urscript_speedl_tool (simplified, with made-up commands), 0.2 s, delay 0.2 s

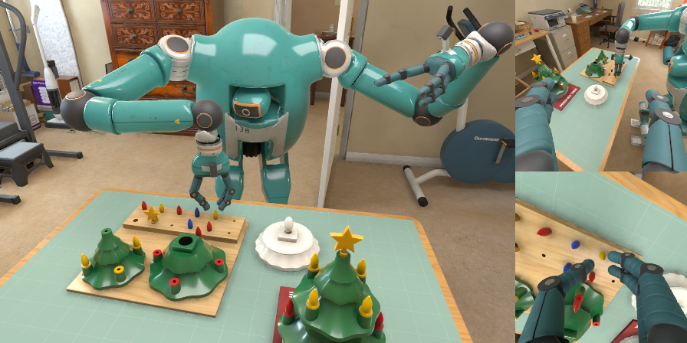R -108 483 716, 1 100 0, 96 -1 28, 19, tips 0 -18 146, 12 17 147, -12 17 147. L 313 189 729, -88 41 -26, -27 4 96, 126, tips 0 75 145, 12 -74 147, -12 -74 147. Base. Camera 553, 0 48 88, 100 -1 0

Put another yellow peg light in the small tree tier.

right: speedl(in_tool([-0.001, -0.001, 0.046, 0.00, 0.00, 0.00]), a=5)
right: rq_move(230)
right: set_thumb([0.000, 0.025, 0.000])
right: set_index([0.000, -0.030, 0.000])
right: set_middle([0.000, -0.024, 0.000])
left: speedl(in_tool([0.000, 0.000, 0.000, 0.00, 0.00, 0.00]), a=5)
left: rq_move(0)
left: set_thumb([0.000, 0.000, 0.000])
left: set_index([0.000, 0.000, 0.000])
left: set_middle([0.000, 0.000, 0.000])
set_base([0.000, 0.000, 0.00])
